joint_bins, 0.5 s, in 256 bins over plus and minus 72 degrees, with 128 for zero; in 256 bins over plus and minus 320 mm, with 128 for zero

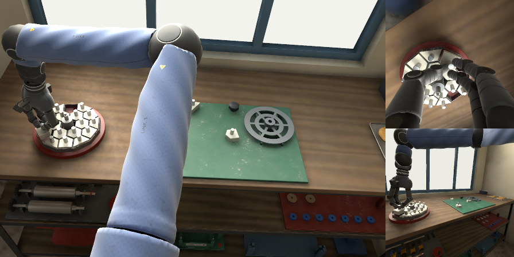R joints 105 6 -105 93 -69 11 116, 741 196 95, 5 13 -99, 46 88 13, 1, tips 0 -14 176, 15 14 178, -15 5 176. Torso joints 600. Base. Camera -4 -320 986, 67 1 -74, 9 -99 7

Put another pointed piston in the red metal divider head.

126 128 127 128 129 126 128 0 128 128 128 128 128 128 128 128 128 128 128 128 128
